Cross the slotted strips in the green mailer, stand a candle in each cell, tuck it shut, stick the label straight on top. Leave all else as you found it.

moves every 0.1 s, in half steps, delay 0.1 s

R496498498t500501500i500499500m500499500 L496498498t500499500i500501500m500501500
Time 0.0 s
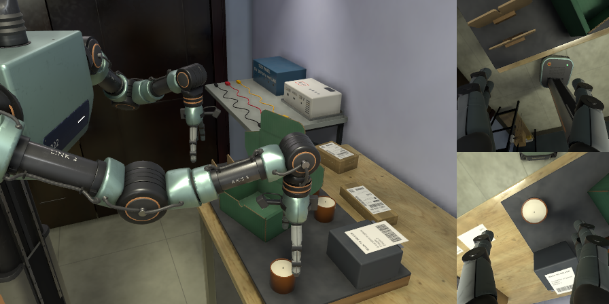C528 R530648414500600500506500600126t500425646i512574647m488574647e452602404 L468639524500600500494500400126t500575645i512426647m488426647e405607565

R494498495502506499500t500509500i500491500m500491500 L501500489498504497500t500491500i500509500m500509500
R491500492506516498500t500512500i500488500m500488500 L508504474492512493500t500488500i500512500m500512500
R485502484515530496500t500511500i500489500m500489500 L519512450485524487500t500489500i500511500m500511500
R479504476522546496500t500508499i500490499m500490499 L530518424480538480500t500491500i500511500m500511500
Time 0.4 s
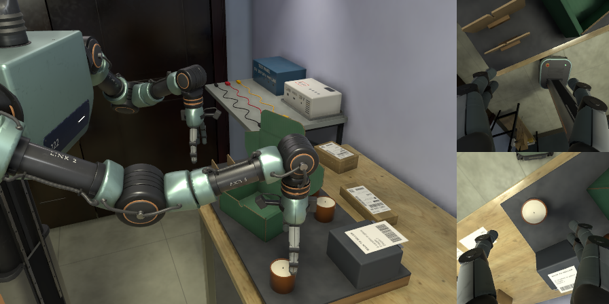C528 R530648414501600503513497599112t500435646i512564647m488564647e451603403 L470640521503600496489497401113t500566646i512436647m488436647e405609563

R473504468526556495500t500507500i500489500m500489500 L537520403475546474500t500493500i500511500m500511500
R475500464526560495500t500506500i500489500m500489500 L539518397474550472500t500494500i500511500m500511500
R473498465528558496500t500506500i500495500m500495500 L540514398475550474500t500494500i500504500m500504500
R469496466527558499500t500507500i500496500m500496500 L543510399475552474500t500494500i500504500m500504500
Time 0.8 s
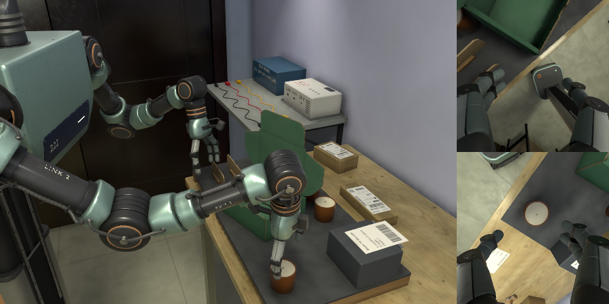C528 R525648408509598519549480585092t500443646i512552647m488552647e445613397 L478644502515596476456485411092t500557646i512448647m488448647e404624546

R463496465527556502500t500500501i500497500m500497500 L545506402476554476500t500499500i500501500m500501500
R456494466525554503500t500512501i500487500m500487500 L545504405480554477500t500494501i500509500m500509500
R443496468523554507500t500502500i500499500m500499500 L544500403481556479500t500499500i500502500m500502500
R433494469520552510500i500499500m500499500 L544498403483556481500t500498500
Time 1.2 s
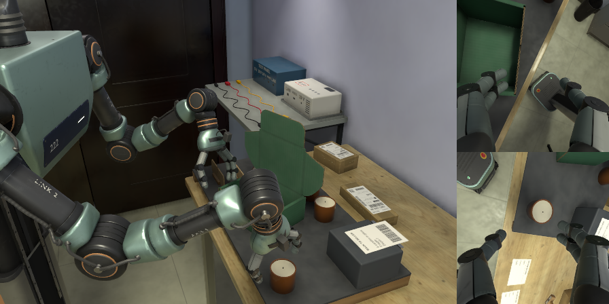C528 R518648402518593531577467554078t500450647i512545647m488545647e435622388 L488646481517588455425482437083t500552646i512452647m488452647e409634522

R423492469520550513500t500498499i500505500m500505500 L544498403484556482500t500485499i500510500m500510500
R420488468518546517500 L542494404485554484500t500499499i500498500m500498500
R431488473515538516500 L533492419487544487500
R451488479510526513500 L523492444490530490500
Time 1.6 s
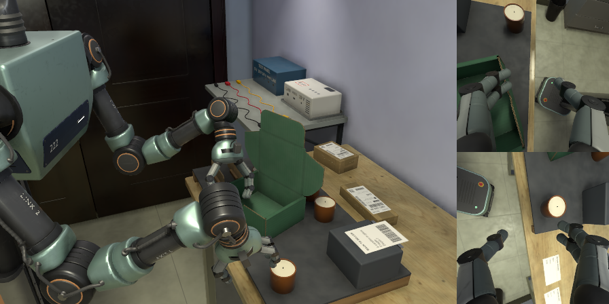C528 R503646395520591536593471521081t500450646i512548647m488548647e422630379 L497645461506580441405487472073t500545646i512456647m488456647e420634502

R471492489506514508500 L512496470494518495500t500503500
L503496490
R497498502
hold
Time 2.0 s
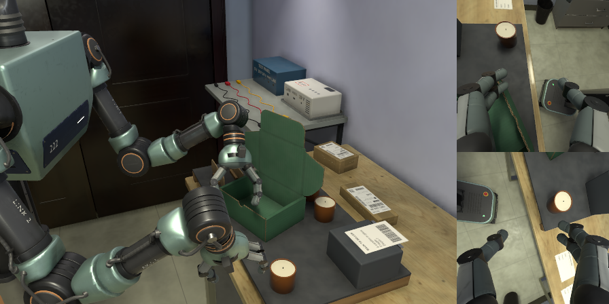C528 R498645393520590538596475511082t500450646i512548647m488548647e418631373 L499645455502578437402489484082t500550646i512451647m488451647e426631496

hold
hold
R497498500
L496498501
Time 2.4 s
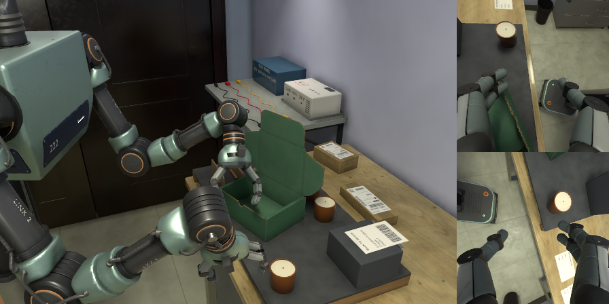C528 R498645393520590538596475511082t500450646i512548647m488548647e418631373 L499644456502578437402489483082t500550646i512451647m488451647e426631496

R497496500
hold
R497498500
hold
B500501501
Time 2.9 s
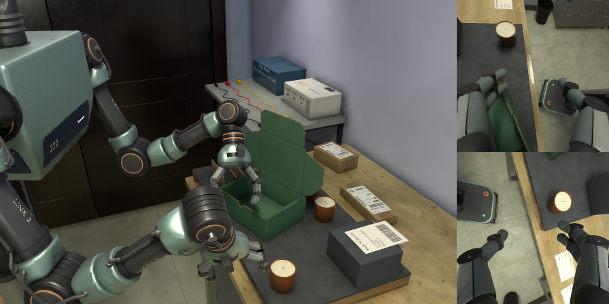C528 R498645393520590538596475511082t500450646i512548647m488548647e418631373 L499644456502578438402489483082t500550646i512451647m488451647e425632496

B499507509
B498519522
B495533539
B493545552
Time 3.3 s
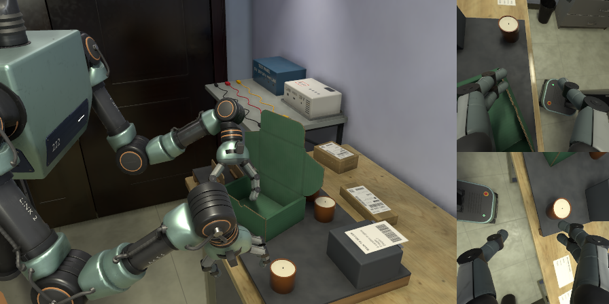C528 R500645400518590539596474515082t500450646i512548647m488548647e419631377 L498644463504579438403489479082t500550646i512451647m488451647e424632500

B491555564
B490561571
B488566577
B488566578
